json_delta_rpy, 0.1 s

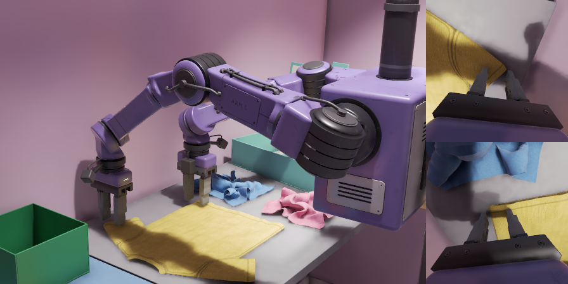R 554 -47 25, -1 0 -100, -100 4 1, 41. L 639 180 25, 0 0 -100, 100 -4 0, 40. Base. Camera -324 1159 625, 54 -79 -29, -82 -57 2

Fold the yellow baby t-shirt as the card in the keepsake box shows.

{"right": {"position": {"x": 0.1, "y": 0.0, "z": -1.1}}, "left": {"position": {"x": 0.2, "y": 0.1, "z": -1.5}}}
